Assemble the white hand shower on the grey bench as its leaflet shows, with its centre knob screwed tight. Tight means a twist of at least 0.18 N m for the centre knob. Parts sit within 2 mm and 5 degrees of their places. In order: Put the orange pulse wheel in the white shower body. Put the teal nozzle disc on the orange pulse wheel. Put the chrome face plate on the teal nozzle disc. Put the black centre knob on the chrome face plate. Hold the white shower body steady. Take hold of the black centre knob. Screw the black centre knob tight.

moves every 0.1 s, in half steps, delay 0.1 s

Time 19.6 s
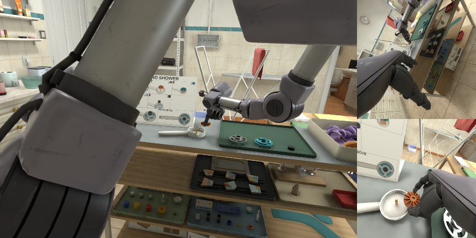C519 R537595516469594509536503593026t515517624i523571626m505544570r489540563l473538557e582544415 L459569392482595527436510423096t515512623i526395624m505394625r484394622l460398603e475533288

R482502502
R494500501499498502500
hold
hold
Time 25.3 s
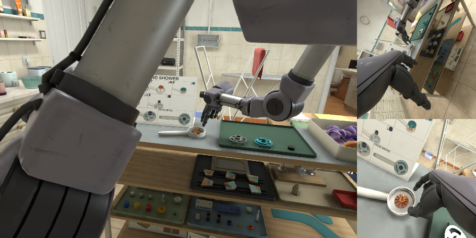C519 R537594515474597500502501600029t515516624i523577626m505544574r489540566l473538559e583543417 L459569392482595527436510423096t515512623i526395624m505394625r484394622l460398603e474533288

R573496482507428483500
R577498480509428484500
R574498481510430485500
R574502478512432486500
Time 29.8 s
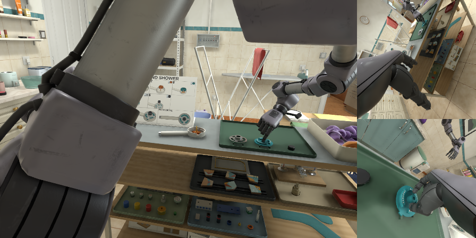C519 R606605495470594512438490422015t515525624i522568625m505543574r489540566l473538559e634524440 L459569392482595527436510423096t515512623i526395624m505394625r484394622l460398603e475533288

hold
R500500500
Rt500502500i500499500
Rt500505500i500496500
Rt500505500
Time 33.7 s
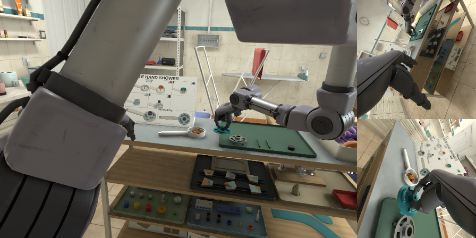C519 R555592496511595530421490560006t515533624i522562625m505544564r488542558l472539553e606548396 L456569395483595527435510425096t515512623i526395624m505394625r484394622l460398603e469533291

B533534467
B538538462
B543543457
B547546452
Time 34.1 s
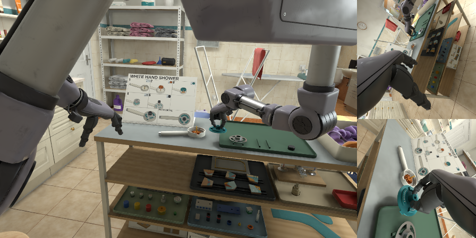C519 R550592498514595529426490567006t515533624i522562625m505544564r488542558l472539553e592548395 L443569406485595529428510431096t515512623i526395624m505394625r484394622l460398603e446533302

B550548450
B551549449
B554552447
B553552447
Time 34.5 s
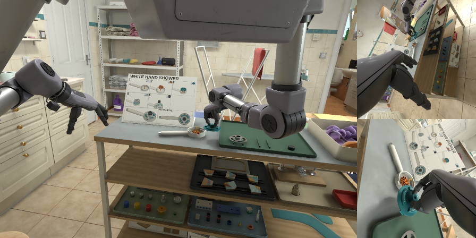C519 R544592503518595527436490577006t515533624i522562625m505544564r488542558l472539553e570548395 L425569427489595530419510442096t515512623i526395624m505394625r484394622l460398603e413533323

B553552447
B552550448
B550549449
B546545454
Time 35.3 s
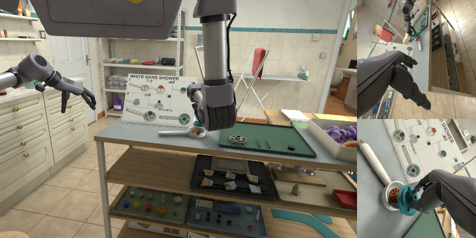C519 R533592516524595521460490591006t515533624i522562625m505544564r488542558l472539553e529548404 L397569475498595532406510466096t515512623i526395624m505394625r484394622l460398603e358533378

B522522478
B515515485
B508508492
hold
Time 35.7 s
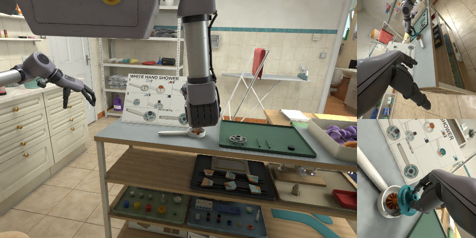C519 R530592520526595519466490594006t515533624i522562625m505544564r488542558l472539553e520548408 L392569488500595532404510472096t515512623i526395624m505394625r484394622l460398603e347533393

hold
hold
hold
hold
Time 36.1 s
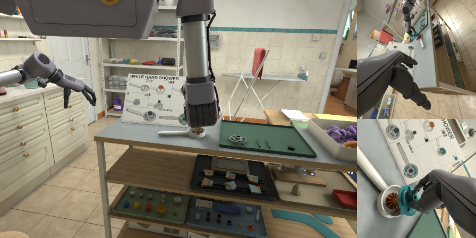C519 R531592519526595519466490594006t515533624i522562625m505544564r488542558l472539553e519548408 L393569488501595532404510473096t515512623i526395624m505394625r484394622l460398603e346533394

hold
hold
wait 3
R495500497
R490500490502498501500
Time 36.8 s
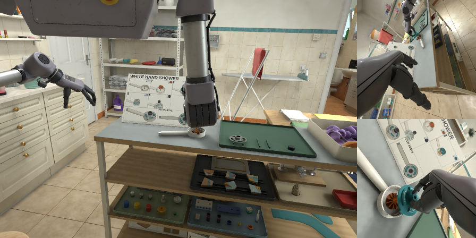C519 R530592520526595519466490594006t515533624i522562625m505544564r488542558l472539553e519548408 L393569489500595532404510473096t515512623i526395624m505394625r484394622l460398603e346533394

R483504486
R483510486503498499500
R487512491
R495512497500498500500
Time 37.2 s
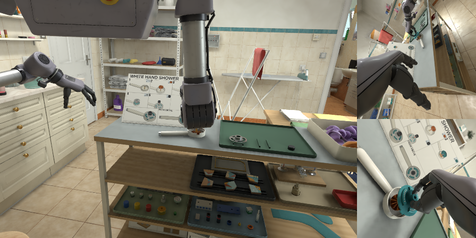C519 R527594517526594521465489593006t515533624i522562625m505544564r488542558l472539553e516548406 L392569489500595532404510473096t515512623i526395624m505394625r484394622l460398603e346533394

R500506500
hold
hold
R500500500
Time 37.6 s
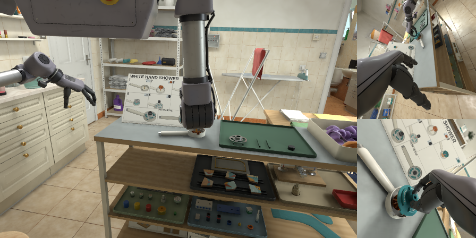C519 R527595517525594521465489593006t515533624i522562625m505544564r488542558l472539553e516548405 L393569489500595532404510473096t515512623i526395624m505394625r484394622l460398603e346533394

R502504501502502501500
R502510501
R500512500
R500512500500502500500
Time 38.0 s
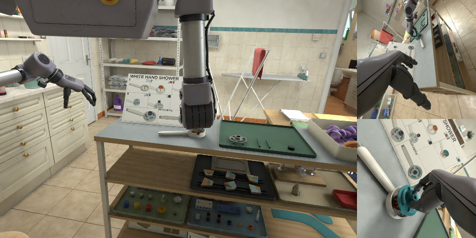C519 R527596517525594521465488593006t515533624i522562625m505544564r488542558l472539553e516548405 L393569489500595532404510473096t515512623i526395624m505394625r484394622l460398603e346533394

R500510500
R498512499500502500500
R498512499500502500500
R499512502t502506499i499492498
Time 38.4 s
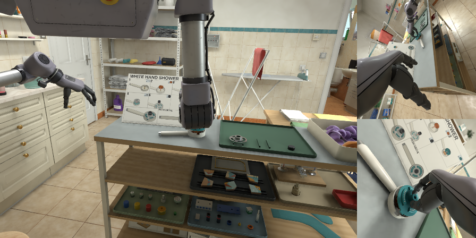C519 R527598517525594521467488594006t515533624i522562625m505544564r488542558l472539553e515548405 L393569489500595532404510473096t515512623i526395624m505394625r484394622l460398603e346533394

R499510502500502500500
R500510500500502500500
R501510498500502500500
R501508498500500500500
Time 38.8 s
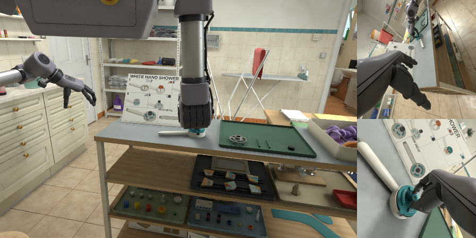C519 R527601517526594520468488594006t515532624i522561626m505544564r488542558l472539553e514548406 L392569489500595532404510473096t515512623i526395624m505394625r484394622l460398603e346533394

R500504500500492500500
R500502500500486500500
R501502498500488500500
R500502500
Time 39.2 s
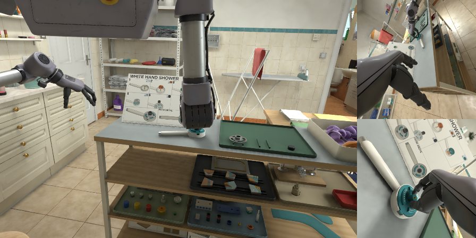C519 R527602517525594522462488592006t515532625i522561626m505544564r488542558l472539553e516548406 L393569489501595532404510473096t515512623i526395624m505394625r484394622l460398603e346533394

R500504500502500501500
R500506500500504500500
R500508500500506500500
R499508502500506500500
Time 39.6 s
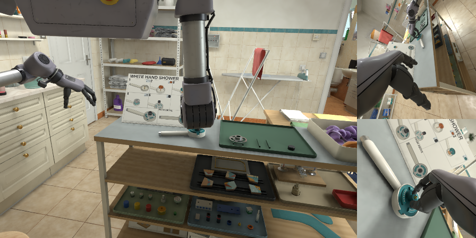C519 R527603517525594522463488592006t515532625i522561626m505544564r488542558l472539553e516548405 L393569488501595532404510473096t515512623i526395624m505394625r484394622l460398603e346533394

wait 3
Rt501503499i500497499
Rt500499500i500499500
Ri500501500
hold
Rt500499500i500501500
Ri500501500
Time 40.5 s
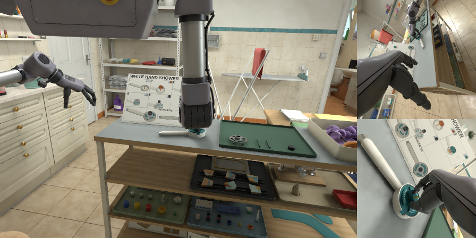C519 R527603517525594522465488593009t515530625i522563626m505544564r488542558l472539553e515548406 L393569489501595532404510473096t515512623i526395624m505394625r484394622l460398603e346533394

Rt500495500i500505500m500500501
Rm500499505r500499504l500499503
Rt500497500i500502500m500500506r500499505l500499504
Rt500498500m500500506r500499506l500499505
Rm500500505r500499504l500499504
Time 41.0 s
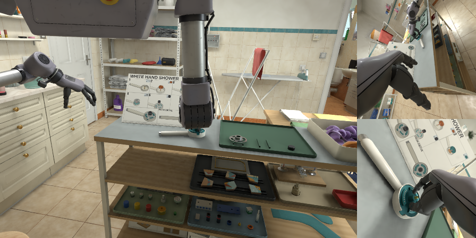C519 R527603517525594522465488593013t515527624i522567626m505544569r489541562l473538556e515548406 L393569489500595532404510473096t515512623i526395624m505394625r484394622l460398603e346533394

R500498500r500499503
R500494500t500498500m500500502
R500488500
R507476497500502500500t499500500
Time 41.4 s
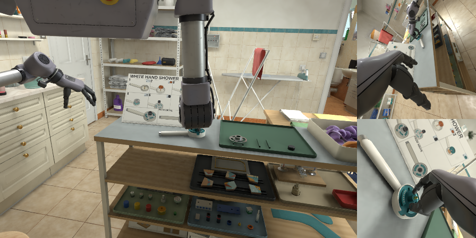C519 R527603517525594522465488593015t515525624i522567626m505544574r489540566l473538559e515548406 L393569489500595532404510473096t515512623i526395624m505394625r484394622l460398603e346533394

R516460494500504500500t500501500
R542456488498512499500
R578470479498524499500
R604488470497532498500
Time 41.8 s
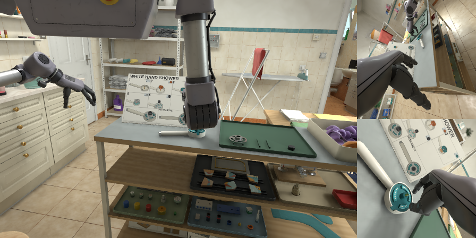C519 R533595515526594520470489595014t515526624i522567626m505544574r489540566l473538559e519548404 L392569489501595532404510473096t515512623i526395624m505394625r484394622l460398603e346533394

R610496467497534498500
R610500467497534498500
R613502466497534498500
R608504467497532498500
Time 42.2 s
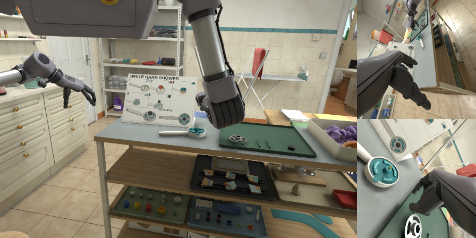C519 R556595508531595511494491599014t515526624i522567626m505544574r489540566l473538559e535544399 L392569489501595532404510473096t515512623i526395624m505394625r484394622l460398603e346533394

R598504471498530499500
R579504477498526499500
R555502484498518499500
R530502492498510499500
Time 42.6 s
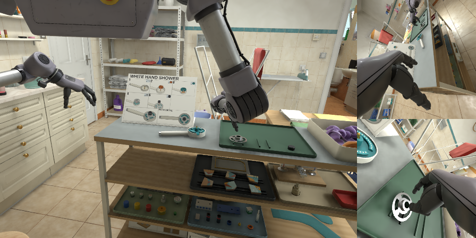C519 R574595502532595503513492599014t515526624i522567626m505544574r489540566l473538559e548537397 L393569488501595532404510473096t515512623i526395624m505394625r484394622l460398603e346533394

hold
hold
hold
hold
hold
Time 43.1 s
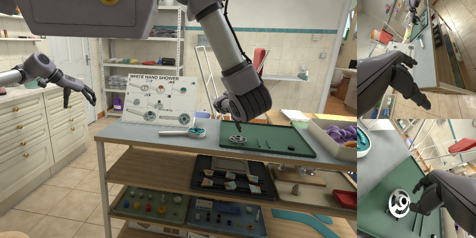C519 R577595501533594501516493598014t515526624i522567626m505544574r489540566l473538559e550536397 L393569489500595532404510473096t515512623i526395624m505394625r484394622l460398603e346533394

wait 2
R501508498t500497500i500503500
R502516497t500493500i501507500
R502530497t500492500i501508500
R501536498t500495500
R500538500i500502500
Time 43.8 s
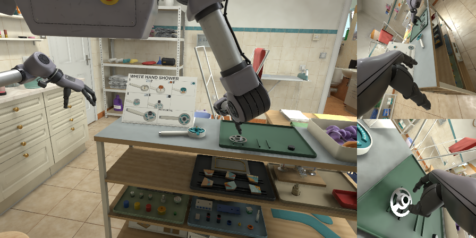C519 R577599501533594501516493598023t515520624i523573626m505544574r489540566l473538559e549537398 L393569489500595532404510473096t515512623i526395624m505394625r484394622l460398603e346533394

R499528502
R500520500
R500514500
hold
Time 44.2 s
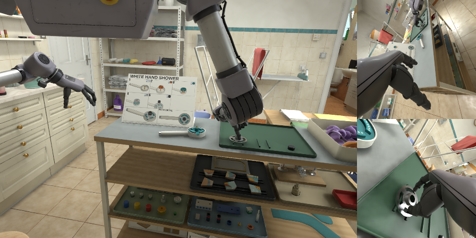C519 R577605501533594501516493598026t515518624i523575626m505544574r489540566l473538559e546539399 L392569489500595532404510473096t515512623i526395624m505394625r484394622l460398603e346533394

R500502500
hold
hold
hold
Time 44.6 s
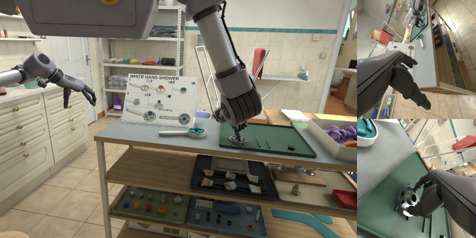C519 R577606501533594501516493598026t515518624i523575626m505544574r489540566l473538559e545539399 L393569489500595532404510473096t515512623i526395624m505394625r484394622l460398603e346533394

Rt500502500i500498500
Rt500506500i499494500
hold
Rt500505500i499494500
Rt500504500i499494500
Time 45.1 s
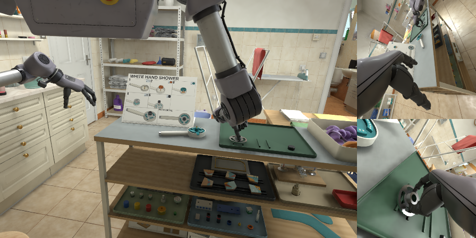C519 R577606501533594501516493598019t515523624i522570626m505544574r489540566l473538559e545539399 L393569489500595532404510473096t515512623i526395624m505394625r484394622l460398603e346533394

Rt500501499i500497499
Rt501505499i500494498m500500499r500500499l500500499
Rt501507499i499493498m500500497r500500497l500500497
R500498500t501508499
R500490500m500500497r500500497l500500498
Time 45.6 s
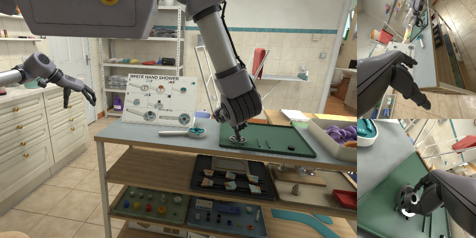C519 R577606501533594501516493598017t515524624i522567626m505544572r489540564l473538557e545539399 L393569489500595532404510473096t515512623i526395624m505394625r484394622l460398603e346533394

R499480502498498499500m500500497r500500497l500500498
R491460503498488499500m500500497l500500498
R479446505500474500500m500500497r500501497l500500498
R463448508500454500500
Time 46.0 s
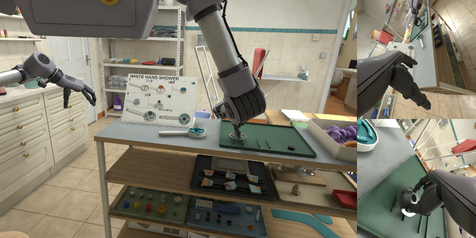C519 R576600502533594503510493599017t515524624i522568626m505544568r489540560l473538555e547538398 L392569489501595532404510473096t515512623i526395624m505394625r484394622l460398603e346533394

R449462514500436500500m500500497r500501498l500501499
R440474517500428500500
R440482517501426503500
R439488518501426503500m500501499r500501499l500501499
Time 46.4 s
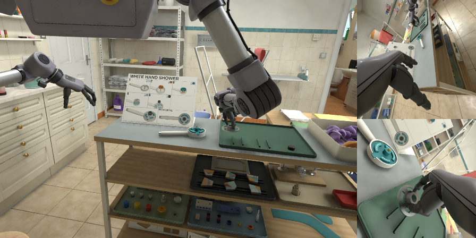C519 R566593504530594516468494595017t515524624i522568626m505544565r488541558l473538553e555533395 L392569489501595532404510473096t515512623i526395624m505394625r484394622l460398603e346533394

R440492520499424502500
R440496520499424502500
R443498519499426502500
R440500520501426503500
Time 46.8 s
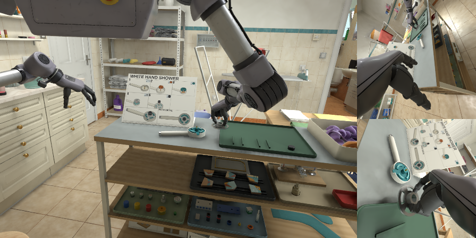C519 R553592508518594529425494566017t515524624i522568626m505545564r488542557l472539552e560530400 L393569489500595532404510473096t515512623i526395624m505394625r484394622l460398603e346533394

R440500520501426503500
R439500521499424502500
R441500522499426502500
R440500524498424503500
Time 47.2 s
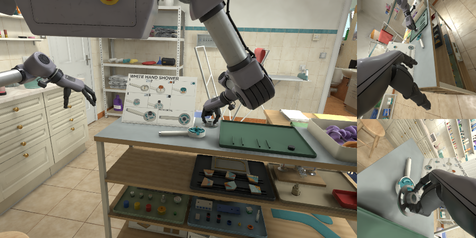C519 R541592512501594534402494520017t515524624i522568626m505545564r488542557l472539552e558532413 L393569488500595532404510473096t515512623i526395624m505394625r484394622l460398603e346533394

R441502522499426502500
R445502520497430501500
R449502518497438501500
R463500515497456501500
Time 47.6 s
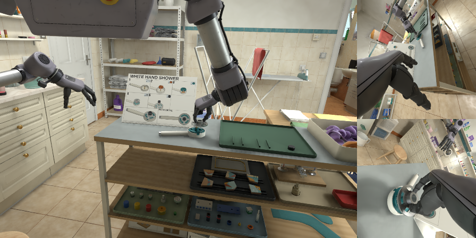C519 R528592516484594530405493470017t515524624i522568626m505545564r488542557l472539552e546536433 L392569489500595532404510473096t515512623i526395624m505394625r484394622l460398603e346533394

R476500510498470499500
hold
hold
R500500500
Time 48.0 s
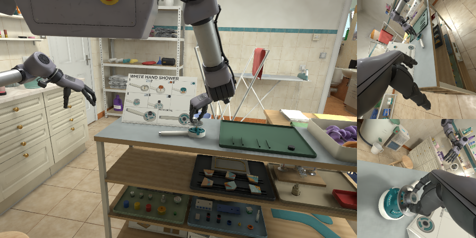C519 R524592518479594526412493453017t515524624i522568626m505545564r488542557l472539552e538536443 L392569489500595532404510473096t515512623i526395624m505394625r484394622l460398603e346533394

hold
hold
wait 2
R507502497
R513504495
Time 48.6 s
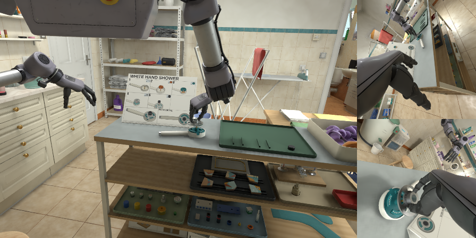C519 R524592518479594526412493454017t515524624i522568626m505545564r488542557l472539552e538536443 L393569489500595532404510473096t515512623i526395624m505394625r484394622l460398603e346533394

R515514493
R511520495
R504520498
R503514499
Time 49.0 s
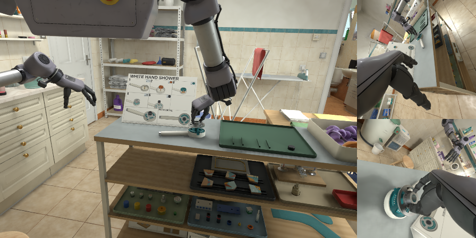C519 R526595517479594526412493454017t515524624i522568626m505545564r488542557l472539552e539535443 L393569489501595532404510473096t515512623i526395624m505394625r484394622l460398603e346533394

R502508501
hold
hold
hold
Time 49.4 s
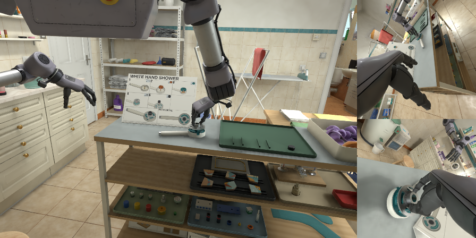C519 R527597517479594526412493454017t515524624i522568626m505545564r488542557l472539552e538535443 L392569489500595532404510473096t515512623i526395624m505394625r484394622l460398603e346533394

R500502500
R501506498500504500500
R503510499
R503512499500504500500
R499510502
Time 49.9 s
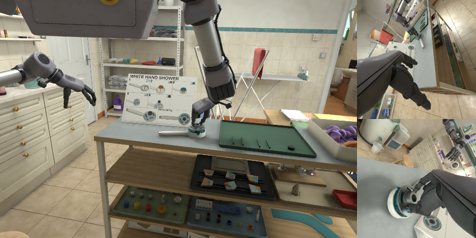C519 R527598517480594526411493455017t515524624i522568626m505545564r488542557l472539552e538535443 L392569488500595532404510473096t515512623i526395624m505394625r484394622l460398603e346533394

R500510500500502500500
R500510500500502500500
R500508500
R499504502500498500500
